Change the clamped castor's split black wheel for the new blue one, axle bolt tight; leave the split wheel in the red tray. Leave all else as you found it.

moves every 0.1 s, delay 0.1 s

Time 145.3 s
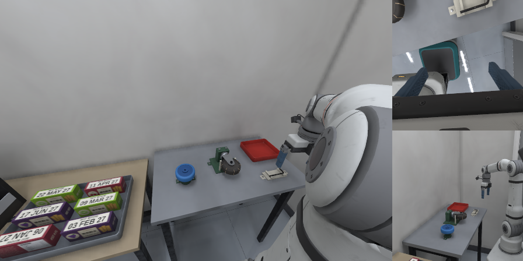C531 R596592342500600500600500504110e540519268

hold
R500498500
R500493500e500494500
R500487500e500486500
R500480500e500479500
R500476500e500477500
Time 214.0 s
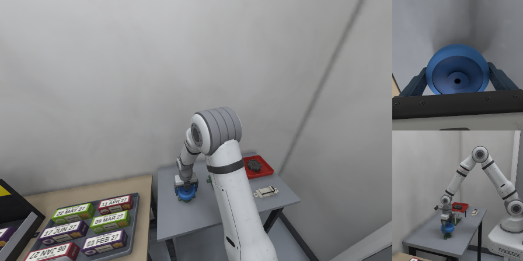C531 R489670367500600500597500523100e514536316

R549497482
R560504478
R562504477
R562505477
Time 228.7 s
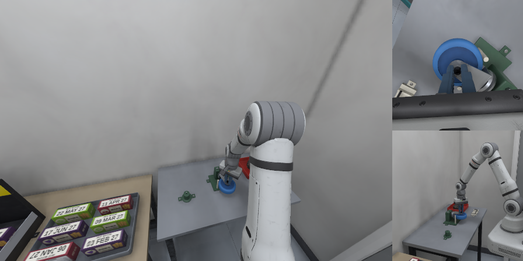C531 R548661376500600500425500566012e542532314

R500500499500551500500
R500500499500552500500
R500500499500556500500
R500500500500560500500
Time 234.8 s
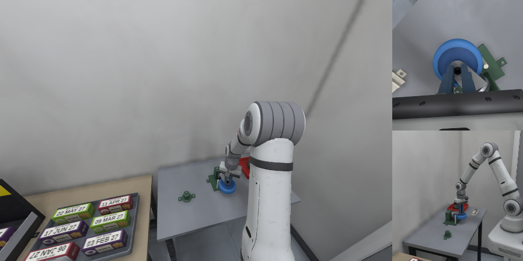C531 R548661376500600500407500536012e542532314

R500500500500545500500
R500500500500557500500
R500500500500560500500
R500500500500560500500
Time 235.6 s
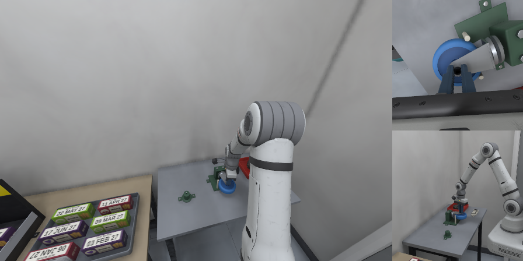C531 R548661376500600500518500598012e542532314

R500500499500560500500
R500500499500561500500
R500500499500561500500
R500500499500560500500
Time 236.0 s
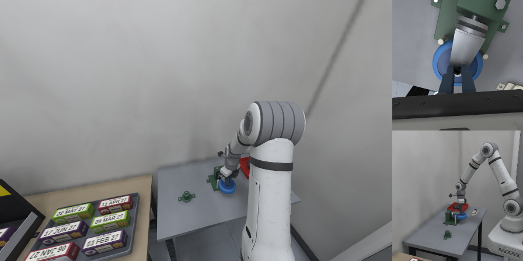C531 R548661376500600500586500551012e542532314

R500500499500560501500
R500500499500560501500
R500500499500560500500
R500500499499560500500
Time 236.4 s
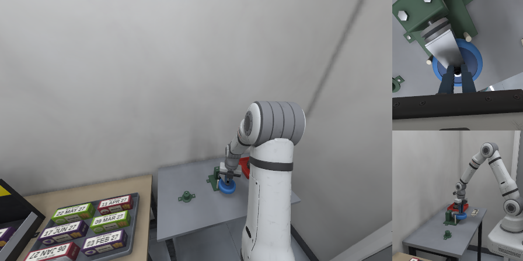C531 R548662376500600501595500468012e542532314

R500500499499560501500
R500500499500560501500
R500500499500560500500
R500500499500560500500
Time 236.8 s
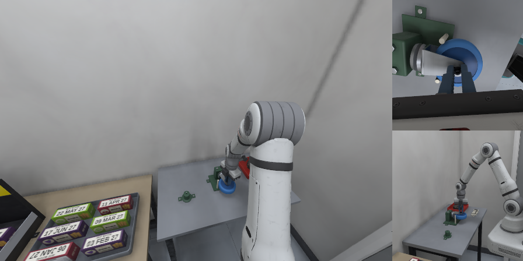C531 R548662376500600500539500408012e542532314

R500500500500560500500
R500500500500561500500
R500500500500557500500
R500500500500536500500
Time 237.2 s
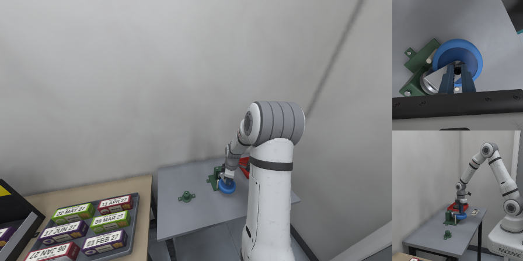C531 R548662376500600500456500410012e542532315

R500500500500514500500
hold
hold
R500500500500500500510
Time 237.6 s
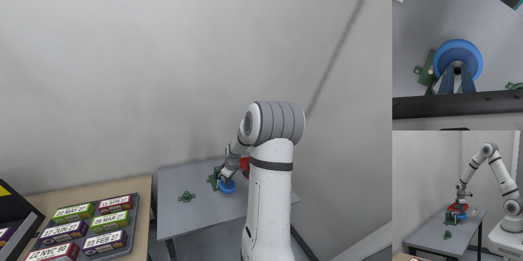C531 R548662376500600500430500429012e542532315

R500500500500500500507
hold
hold
R500499500500496500500
R500499500500476500500
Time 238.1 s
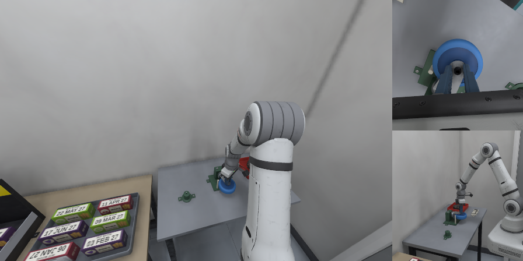C531 R548662376500600500430500429019e542532315

R500500500500455500500
R500500500500443500500
R500500500500440500500
R500500499500440500500
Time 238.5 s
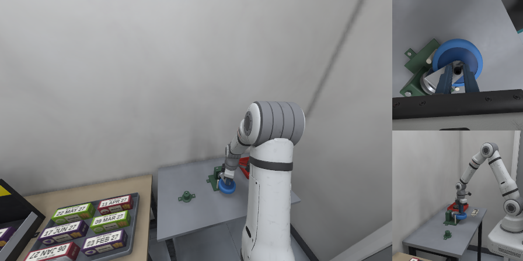C531 R548662376500600500475500403019e542532315

R500500499500440500500
R500500500500440500500
R500499500500440500500
R500500500500440500500
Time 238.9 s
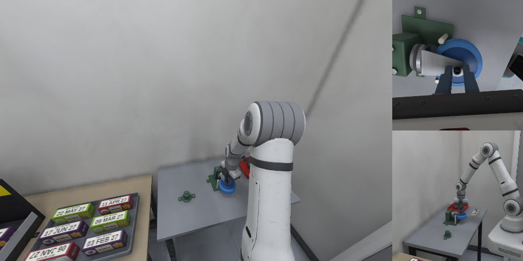C531 R548662375500600500556500417019e542532314

R500500500500440500500
R500500500500440500500
R500499500500440500500
R500499500500439500500
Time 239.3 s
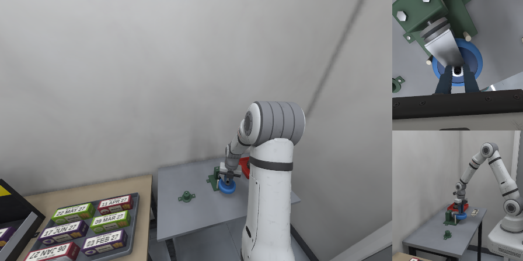C531 R548662376500600500599500488019e543532315

R500500500500439500500
R500500500500440500500
R500500500501440500500
R500500500501440500500
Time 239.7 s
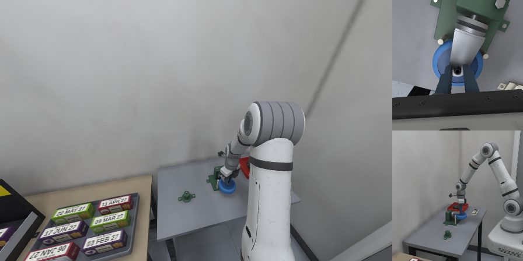C531 R548662376500600500574501567019e543532315

R500500499500440500500
R500500500500440499500
R500500500500440500500
R500499500500440500500
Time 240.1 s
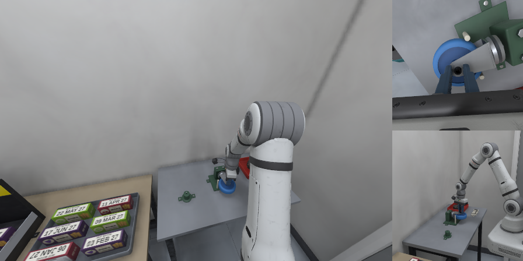C531 R548662376500600500498500600019e542532315

R500499500501440500500
R500500500501440500500
R500500499500444500481
R500500500500463500500
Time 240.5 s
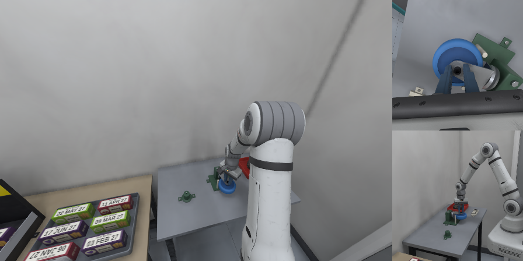C531 R548661376500600500424500565019e542532314

R500500500500485500500
hold
R500500500500504500500
R500500500500524500500
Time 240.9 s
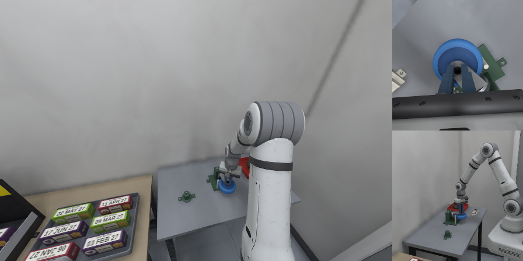C531 R548662376500600500407500536013e542532315

R500500500500546500500
R500500500500558500500
R500500500500560500500
R500500500500560500500
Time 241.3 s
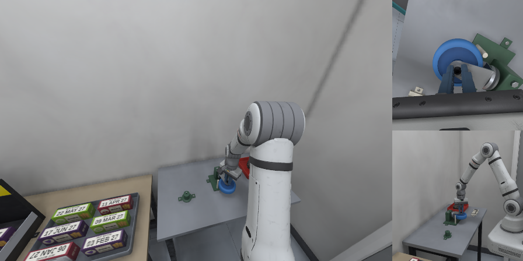C531 R548662376500600500438500579012e542532315

R500500500500560500500
R500500500500560500500
R500500500500560500500
R500500500500560500500
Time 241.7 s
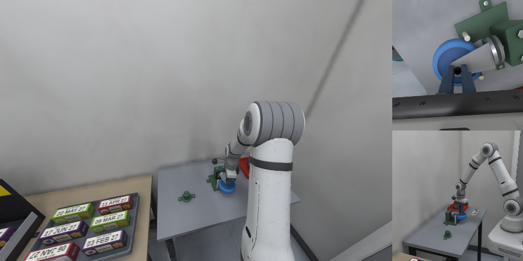C531 R548662376500600500518500598012e542532315

R500500499500560500500
R500500499500560500500
R500500499500560501500
R500500499500560501500
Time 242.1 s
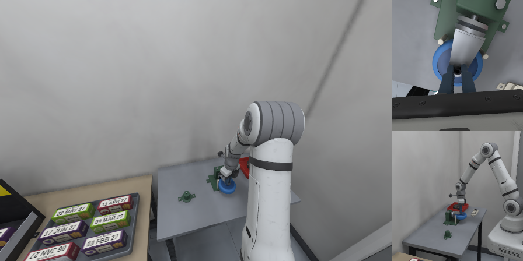C531 R548662376500600500586500551012e542532314

R500500499500560500500
R500500499499560500500
R500500499499560500500
R500500499500561500500
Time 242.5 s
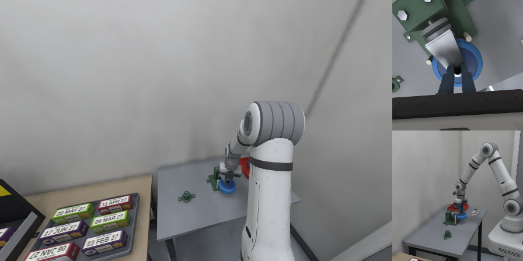C531 R548662376500600500595500469012e542532314

R500500499500561500500
R500500499500560500500
R500500499500560501500
R500500500500560500500
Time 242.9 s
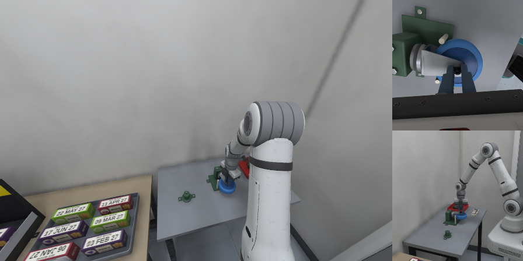C531 R548662376500600500538500408012e542532315

R500500500500560500500
R500500500500560500500
R500500500500556500500
R500500500500537500500
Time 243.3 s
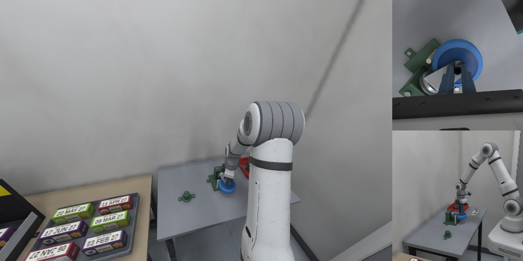C531 R548662376500600500456500410012e542532315

hold
hold
hold
R500500500500500500510
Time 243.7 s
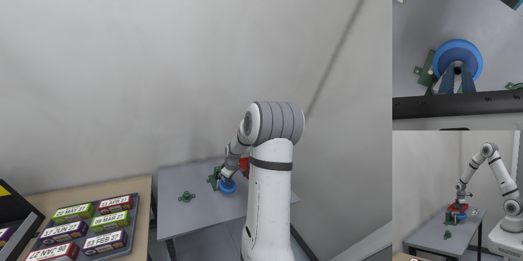C531 R548662376500600500430500429012e542532315

R500500500500500500507
hold
hold
R500499500500487500500
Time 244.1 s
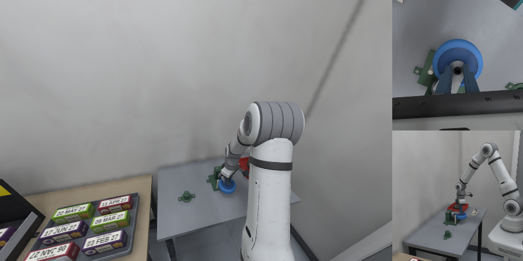C531 R548662376500600500430500429019e542532315

R500499500500465500500
R500500500500447500500
R500500499500441500500
R500500499500440500500
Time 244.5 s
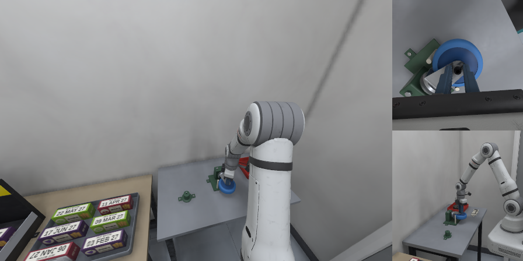C531 R548662376500600500475500403019e542532315

R500499500500440500500
R500500500500440500500
R500500500500440500500
R500500500500440500500
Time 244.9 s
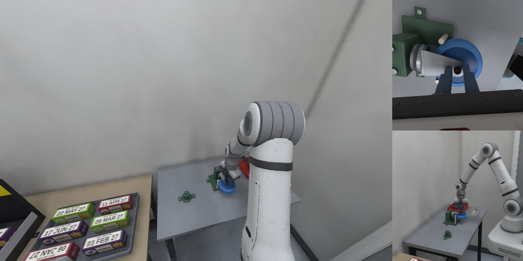C531 R548662375500600500556500417019e542532315

R500500500500440500500
R500500500500440500500
R500500500500439500500
R500499500500439500500
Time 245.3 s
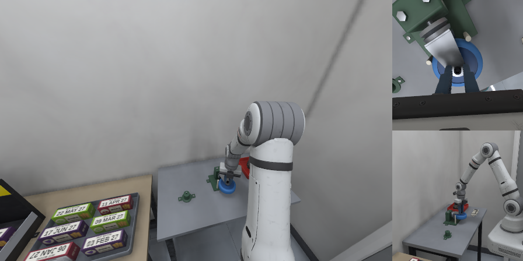C531 R548662376500600500599500488019e542532315

R500499500500440500500
R500500500500440500500
R500500500500440500500
R500500500500440500500
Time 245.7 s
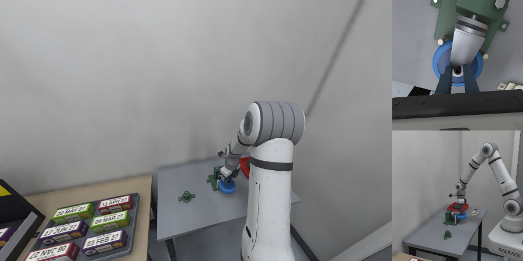C531 R548662376500600500574500567019e543532315

R500500500500440500500
R500500499501440500500
R500500500501440500500
R500499500501440500500
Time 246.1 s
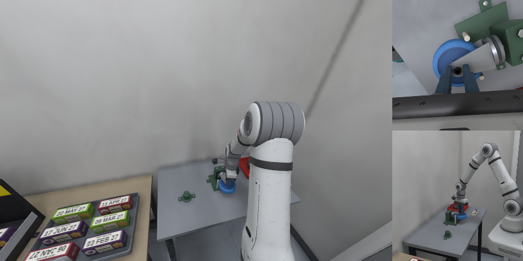C531 R548662375499600500498500600019e543532315

R500499500500440499500
R500500500500440499500
R500500500500440500500
R500500500500452500481
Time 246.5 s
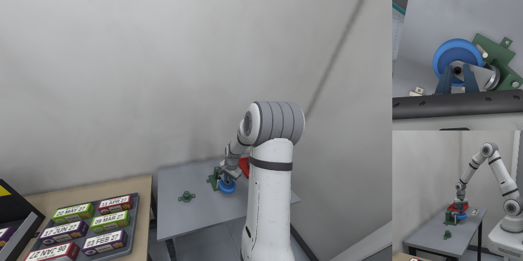C531 R548662376500600500424500565019e542532315

R500500500500475500500
hold
hold
R500499500
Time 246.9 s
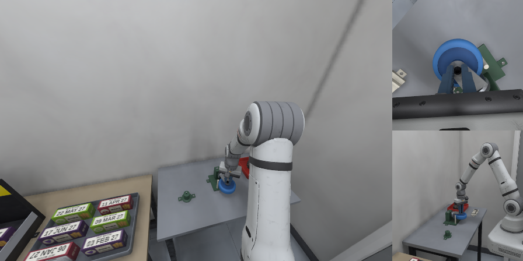C531 R548662376500600500407500536013e542532315

hold
R500500500500513500500
R500500500500535500500
R500500500500553500500
R500500500500559500500
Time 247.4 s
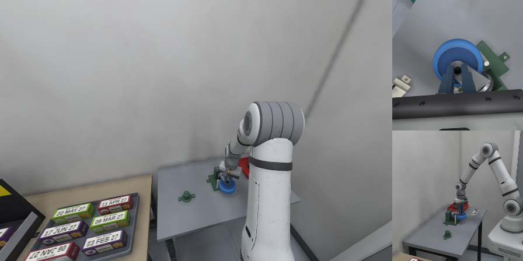C531 R548662376500600500417500556013e542532315

R500500500500560500500
R500500500500560500500
R500500500500560500500
R500500500500560500500
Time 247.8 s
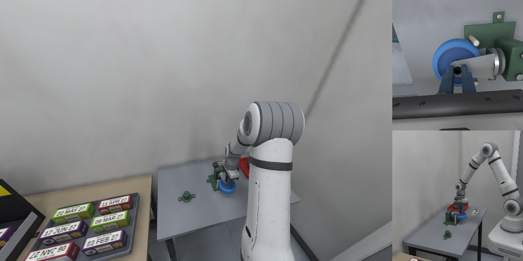C531 R548662376500600500486500599013e542532315

R500500500500560500500
R500500500500560500500
R500500499500560500500
R500500499500560500500
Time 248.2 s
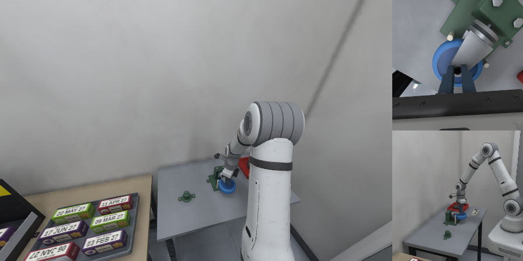C531 R548662376500600500566500575013e542532315

R500500499500560500500
R500500499500561500500
R500500499500561500500
R500500499500560500500
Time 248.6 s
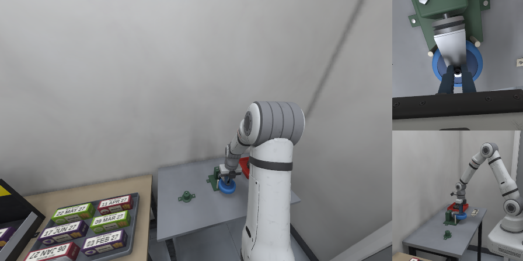C531 R548662376500600500600500500013e542532315

R500500499500560500500
R500500499500560500500
R500500499500560501500
R500500499500560501500
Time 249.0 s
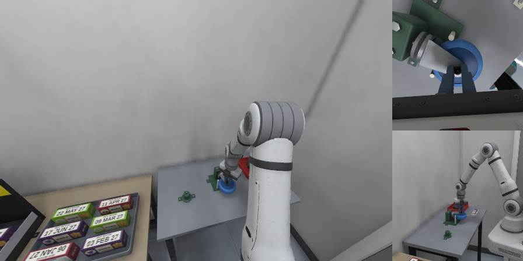C531 R548662376500600500566500425013e542532315

R500500499500560500500
R500500499499560500500
R500500500500560500500
R500500500500560500500
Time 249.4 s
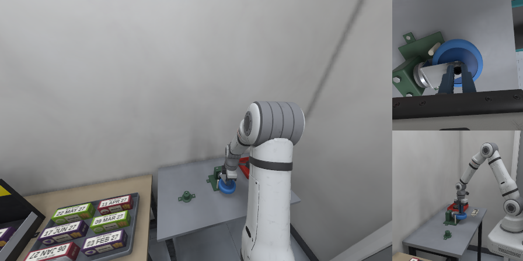C531 R548662376500600500487500401013e542532315

R500500500500548500500
R500499500500525500500
hold
hold
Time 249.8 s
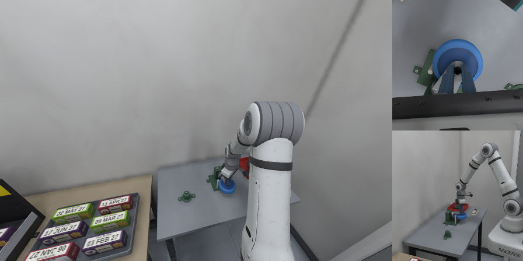C531 R548662376500600500430500429012e542532315

hold
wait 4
R500498500500500500510
R500498500500500500507
hold
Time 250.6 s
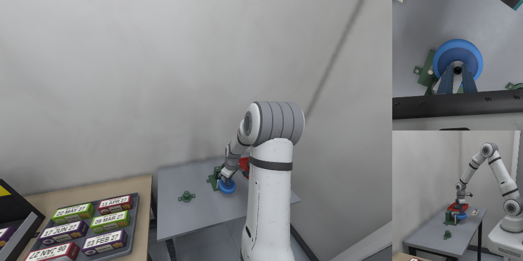C531 R548662376500600500430500429019e542532315

hold
R500501500500488500500
R500500499500465500500
R500500499500447500500
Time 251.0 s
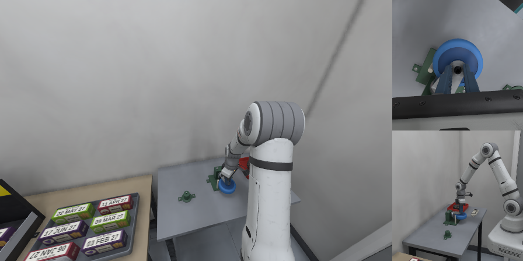C531 R548662376500600500439500421019e542532315

R500500500500441500500
R500500500500440500500
R500500500500440500500
R500499500500440500500
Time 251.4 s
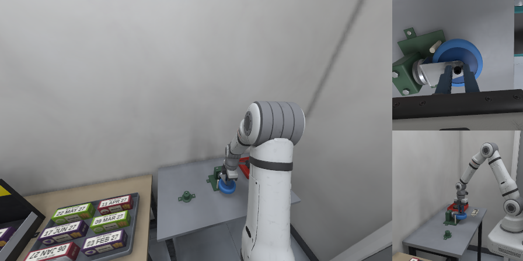C531 R548662375500600500517500401019e542532314

R500500500500440500500
R500500500500440500500
R500500500500440500500
R500499500500439500500
